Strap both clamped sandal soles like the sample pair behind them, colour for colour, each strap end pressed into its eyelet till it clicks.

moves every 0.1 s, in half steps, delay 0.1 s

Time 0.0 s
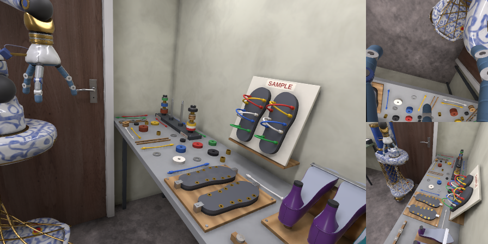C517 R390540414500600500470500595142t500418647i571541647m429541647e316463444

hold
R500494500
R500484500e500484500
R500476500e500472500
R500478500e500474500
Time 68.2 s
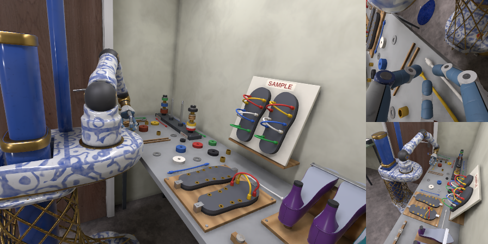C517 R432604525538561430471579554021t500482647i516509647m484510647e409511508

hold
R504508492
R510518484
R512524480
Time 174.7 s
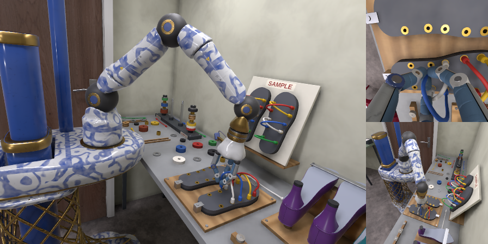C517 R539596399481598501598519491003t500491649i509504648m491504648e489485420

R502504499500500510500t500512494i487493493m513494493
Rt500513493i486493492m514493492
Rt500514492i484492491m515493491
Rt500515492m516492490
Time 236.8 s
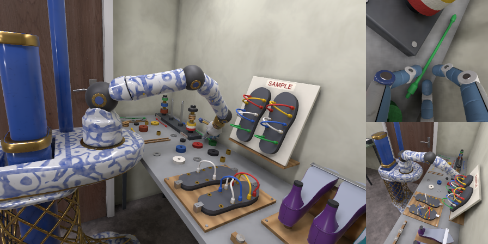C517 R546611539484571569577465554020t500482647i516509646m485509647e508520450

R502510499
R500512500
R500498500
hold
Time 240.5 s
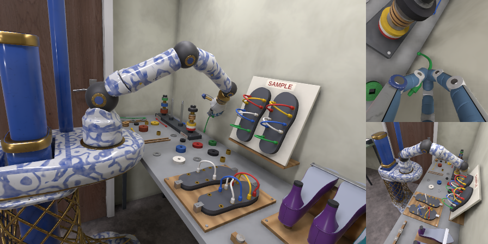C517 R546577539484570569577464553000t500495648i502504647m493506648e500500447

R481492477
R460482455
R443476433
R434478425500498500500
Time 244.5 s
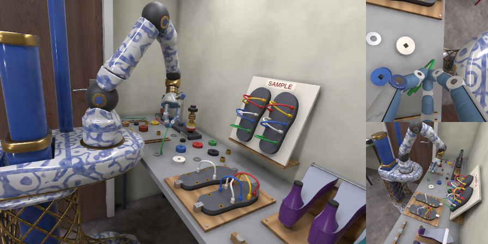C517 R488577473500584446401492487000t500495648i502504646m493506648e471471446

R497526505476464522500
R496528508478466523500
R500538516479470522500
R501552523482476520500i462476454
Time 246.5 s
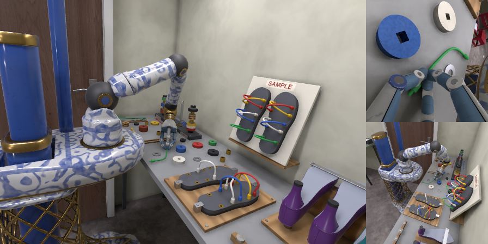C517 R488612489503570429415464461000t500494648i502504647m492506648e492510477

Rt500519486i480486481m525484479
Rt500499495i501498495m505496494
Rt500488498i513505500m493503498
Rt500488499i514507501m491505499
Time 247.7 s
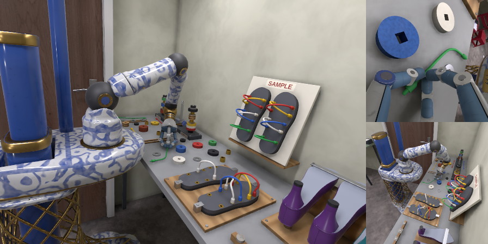C517 R488610489503570429415464461000t500490642i505502640m494503641e492510477

R500446490507518496500m490507506
R502458480515534496500
R501472473516546495500
R499484470515550496500
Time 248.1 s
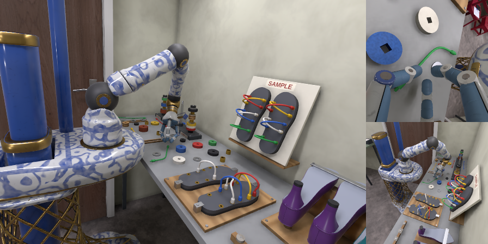C517 R488601487494575434409469472019t500482647i515508646m485509646e492501469

R498490466513554497500
R500494462510556500500
R499494457507556502500
R499496454505554503500
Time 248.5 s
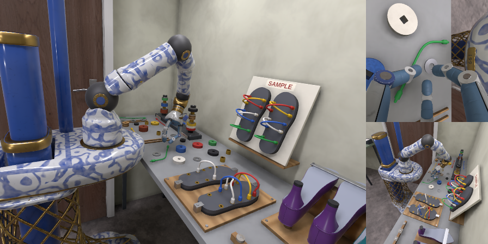C517 R487599480473581448404472506021t500482647i516509646m484509646e493494455

R498498450502554506500
R496498444499554508500
R496500441496554511500
R496502441492552512500
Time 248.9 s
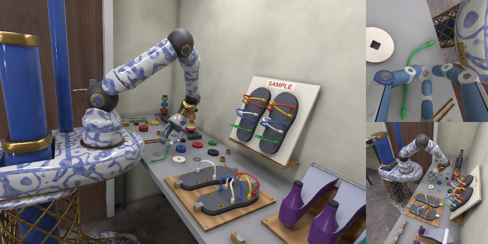C517 R485598470452580463415468542021t500482647i516509646m484509647e494491442

R495508447490548513500
R495514455490540513500
R496522467492528509500
R498524478495516507500
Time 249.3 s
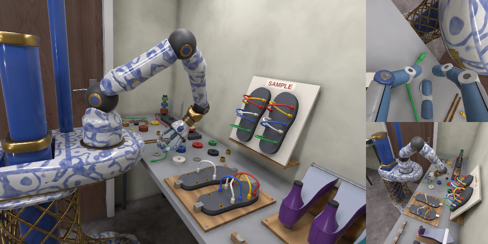C517 R484600460435573477436465569021t500482647i516509646m484509647e496492431

R500516490497508503500
hold
hold
R494510499500498500500
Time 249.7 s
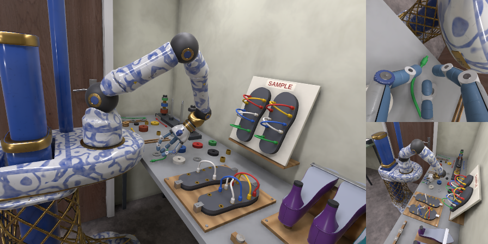C517 R483603458433571479441465573021t500482647i516509646m484509647e498495429

R486522499
R482530497501498502500
R482530497501498502500
R485528497500498500500
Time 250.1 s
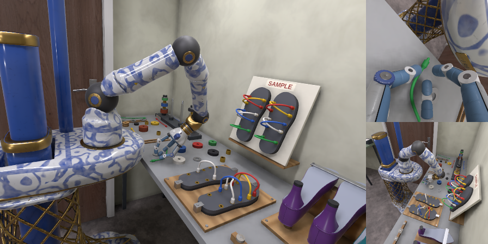C517 R481608457433571479440464572021t500482647i516509646m484509647e500497429

R487522497500498500500
R493512498
R497504500
hold
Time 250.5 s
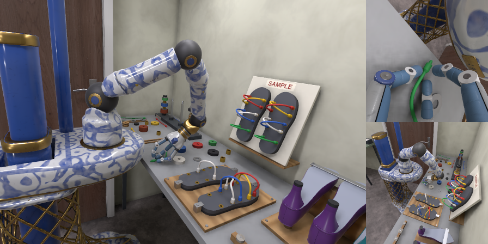C517 R479611457433570478439464571020t500483646i516509646m484509646e501500430

Rt500498501
Rt500501501i499499501m502499500
R500502500t500504500i497498500m504498500
R500504500i496498500
Rt500504500i495497500m504497500
R500502500t500503501i496498500m504497500
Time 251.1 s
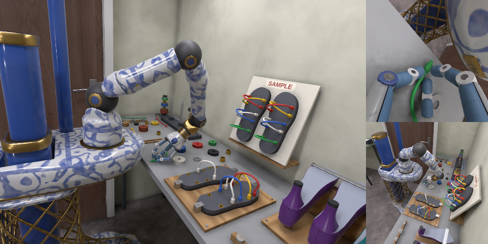C517 R479612457433570478439464571012t500487646i513507646m488508646e502500430

R500502500t500503501i496498500m504497500
R500502500t500504501i495497500m504497500
Rt500504500m505497500
R498498501t500505500i495497500m505496499
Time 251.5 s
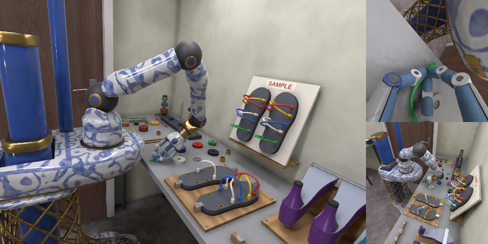C517 R479612457433571478439464571004t500491647i508505647m490507648e502500430

R500472500t500506500i495497500m501498499
R502440499t500507499i499500499
R508410494500506497500t500505498i497498498m505495497
R517398489502514493500t500518489i480487485m523484485
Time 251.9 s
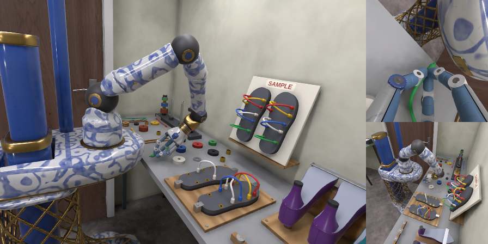C517 R479604457433571478439465571002t500494649i506505648m490509649e499496429

R529400482503526487500t500529478i466479468m537476467e428422453
R540410480503538485500t500537468i460475453m543472451e426432454
R555426479502544483500i463476455
R564438481500546482500
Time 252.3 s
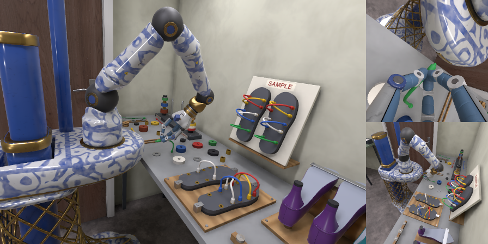C517 R486585454437578493452469582000t500494648i501503645m492507648e484480421

R575446478499546480500m542473452
R579452477499546480500t500536469
R583458476496546480500
R584462473495544481500
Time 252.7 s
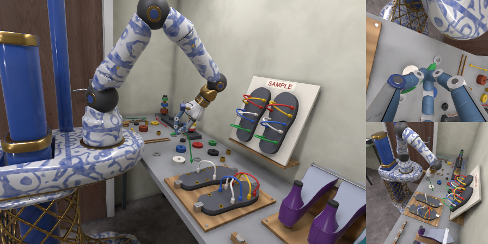C517 R501574450450586511477474594000t500494647i501503645m492507648e473472417

R581468470492544481500
R580474465492546481500
R576478461489546480500
R571480455488544482500
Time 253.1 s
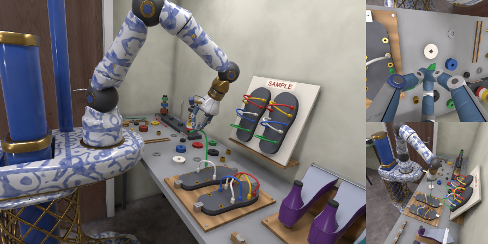C517 R519568443468593520506481598000t500494647i501503645m492507648e470471416

R563484451486544483500
R558488448485544484500
R554492443483546485500
R547494441484546487500
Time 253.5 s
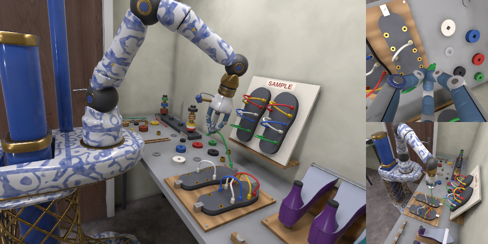C517 R533565433485597517535489593000t500494647i501503645m492507648e469470416

R537498441483544488500
R532500441481544490500
R524502441480544491500
R516506443479544494500
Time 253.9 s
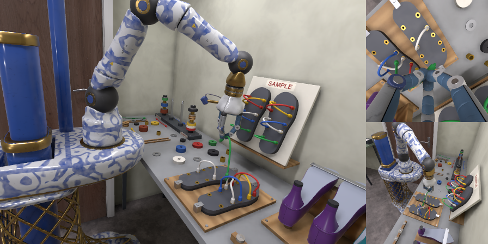C517 R541565420496600508563496578000t500494647i501503645m492507648e469470416

R505508449478544495500
R499510454479544496500
R490512459477546498500
R482514463479544499500
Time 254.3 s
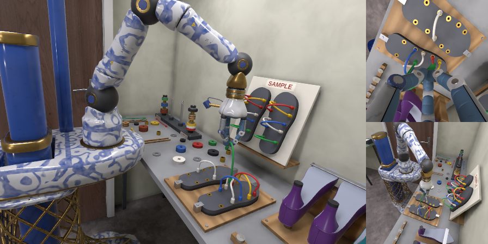C517 R542567409500600494584504554000t500494647i501503645m492507648e469469419

R475518469478544502500
R472520472480544504500
R470522476478546505500
R469524478478544508500
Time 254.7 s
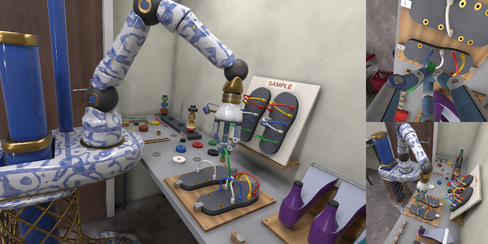C517 R536571402494598480597511524000t500494647i501503645m492507648e469469422

R469532478478542511500e529518507
R474542477478538511500
R484562477475524513500
R494578479474508516500
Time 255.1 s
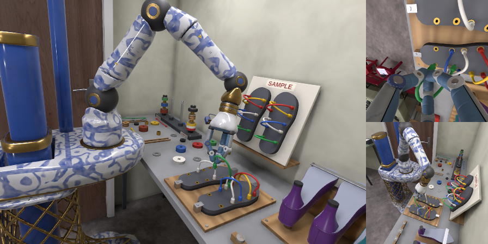C517 R530578397480593468598519493000t500494647i501503645m492507648e475473424

R499578486482500512500
R501562492
R499536496
hold
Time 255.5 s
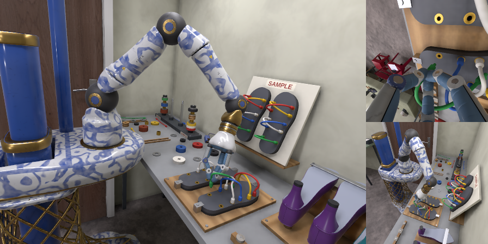C517 R529593394473587459596525489000t500494647i501503645m492507648e487482426

hold
hold
hold
hold
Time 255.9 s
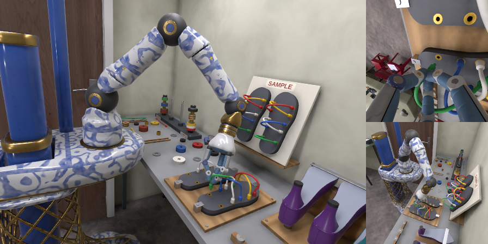C517 R529593394473587459596525490000t500494647i501503645m492507648e488482426

R501514507499502506500
R502526512498504510500
R502526506
R500516497
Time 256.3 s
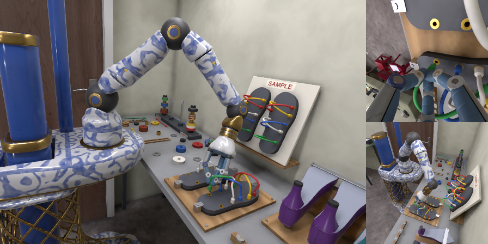C517 R530596396469586459595529488000t500494647i501503645m492507648e490485427

R499510493
R501512494
R500514497
R500514500502500499500
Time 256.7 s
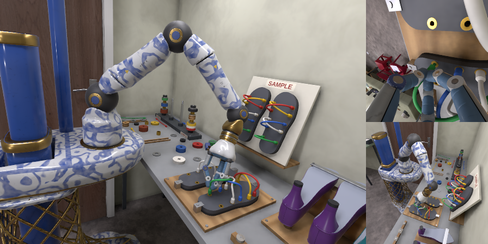C517 R530599394469586459595529488000t500494647i501503645m492507648e492487426

R500510503509500495500
R500508503517500489500
R500508500521500485500
R500508500521500485500i464477456
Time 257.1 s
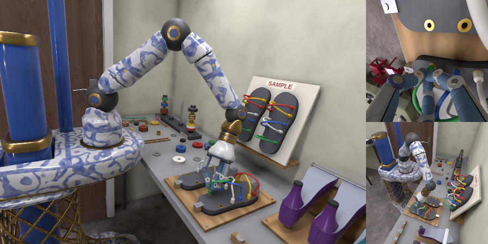C517 R530600395473590465596524489000t500494647i501503645m492507648e491486424

R500508500521500485500
R500508500521500485500
hold
hold
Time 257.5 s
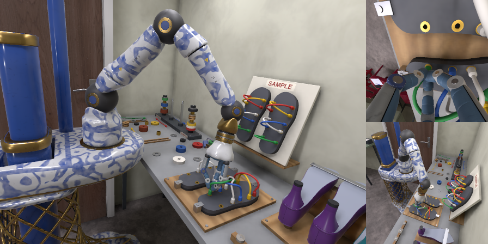C517 R530600395483596477598516492000t500494647i501503645m492507648e486482419

R500506500502500499500i464477457
hold
R500506500
hold
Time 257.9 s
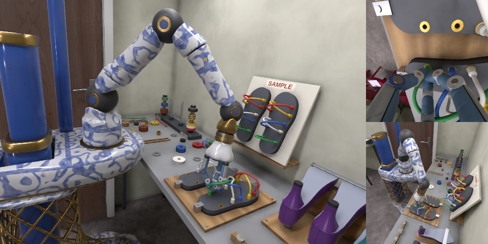C517 R530600395484596478599515493000t500494647i501503645m492506648e485481418

Rt500536470i464477458m542474453
R500502500t500526480i473482473m533479468
R500500500t500504493i496495493m511492489
R501498502t500488499i514506501m493502498
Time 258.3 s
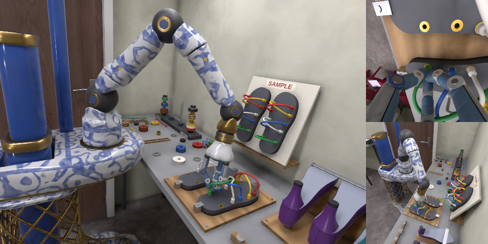C517 R530600395484596478599515492000t500493647i501503645m492506648e485481418

R498492501t500486500i517508502m490505499
R496468498t500487501i515508504m489505500
R488442492501496502500t500494501i508504502m490505501
R469430481506482511500t500499500m493503501
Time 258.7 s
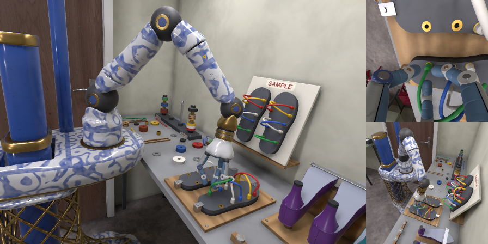C517 R530596395484596478599515493023t500479646i516509646m484510646e483480418

R449438469512466518500t500502500
R435470458516456523500
R426504454517452524500m502499500
R432536458516460520500m504498500e491506458
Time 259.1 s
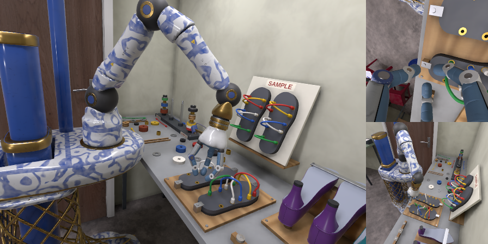C517 R518587388477596482595526519027t500480646i518510646m479512647e474473415

R442554464513468515500
R459558475509478511500
R476550486505486506500
R488532495503494503500
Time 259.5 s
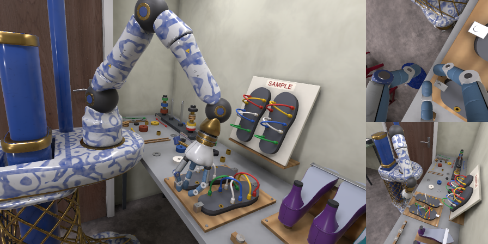C517 R508597382471595485585533541024t500480646i518510646m482510647e474476407

hold
hold
hold
R518476506502506499500t500501500i499500500m501499500
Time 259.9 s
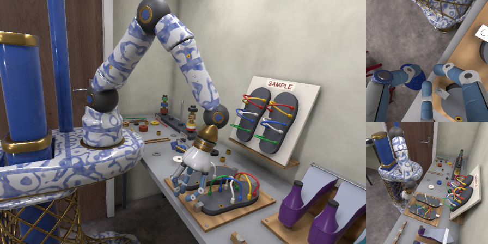C517 R507600382470594485584533542024t500480646i518510646m482510647e476478406

R539454512500510497500t500507497i491495496m509495496
R563444523502518496500t500502500i498499500m502499500
R579448531502526496500t500505498i493496497m507496497
R592456533503530495500t500512494i485492491m515492491
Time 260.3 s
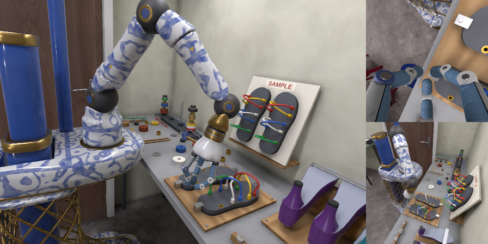C517 R516591385471595489589531534015t500484645i513508645m487508645e475477407

R597464537503530495500t500501500i499499500m501499500
R600478537503532495500t500503499i495497498m505497498
R603492537505534496500t500493504i508505505m492505505
R599506536505534496500
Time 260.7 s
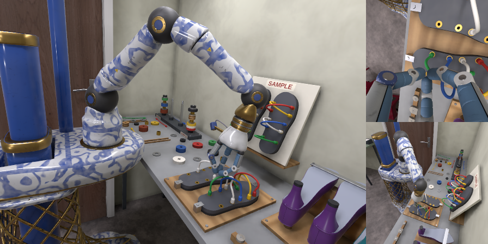C517 R536584393473596497595528514002t500489644i507504643m493504643e483482409

R586518533503530497500
R564530525503524497500
R544536516502518496500
R522526505500512497500
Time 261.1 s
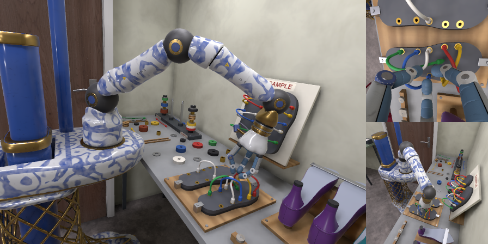C517 R553588399473596505596527496017t500484646i514508646m486508646e495495410

R507510502
hold
hold
R497512500
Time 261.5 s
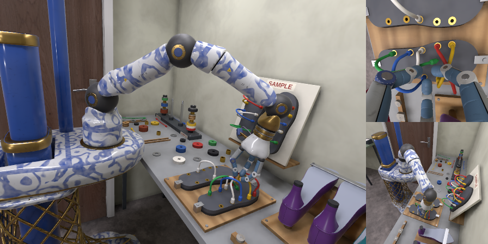C517 R554591399475597505596526492017t500484646i514508646m486508647e497498410

R494524502
R491532502500498500500e502506490
R490534503t500499500
R490532503500498500500
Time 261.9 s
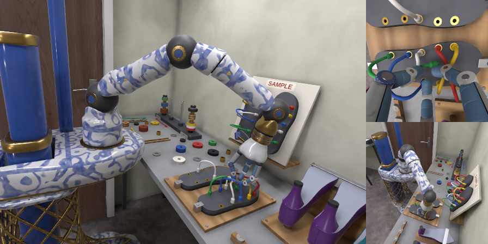C517 R553595400475597505596526493016t500484646i514509646m486508647e497499409

R491528505t500498501
R494518502t500497502i502499501
R496510501t500496502
Ri503498501
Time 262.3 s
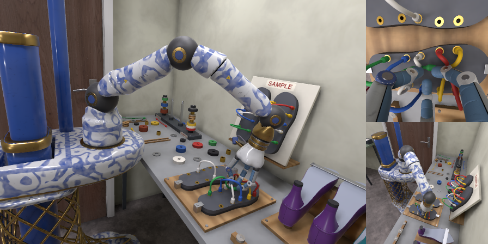C517 R552599400475597505596526493016t500485646i513510646m486508647e498500408

Rt500495502
Rt500500501i499497500m502499500
R493504504t500503501i496496500m504498500
R490506503t500504501
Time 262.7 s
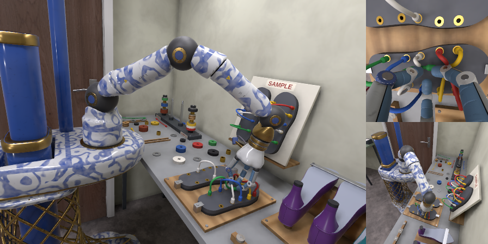C517 R552600400475597505596526493014t500486646i513509647m486508647e498500408

R490506503t500504501i496496500m504498500
R488506502t500503501i496496500m504497500
R491504502t500503501i496496500m504497500
Rt500503501i496496500m505497500
